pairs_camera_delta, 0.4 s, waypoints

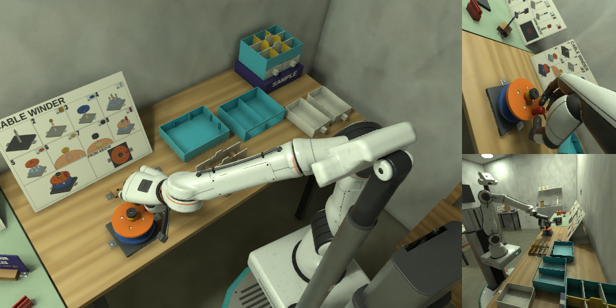R -248 153 1211, -4 36 93, -93 -36 10, 15, tips 24 41 154, 25 93 157, 9 62 104, -14 56 90, -31 57 80. Base. Camera 1913, 7 -64 -77

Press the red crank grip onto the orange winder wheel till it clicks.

position x=+6 y=-21 z=-27 grip=+1 thumb thumb_x=+0 thumb_y=-2 thumb_z=+0 index index_x=-1 index_y=+2 index_z=+0 middle middle_x=+0 middle_y=+0 middle_z=+1 ring ring_x=+0 ring_y=+1 ring_z=+3 little little_x=+0 little_y=+0 little_z=+3 | base forward=+0 left=+0 turn_left=+0.0
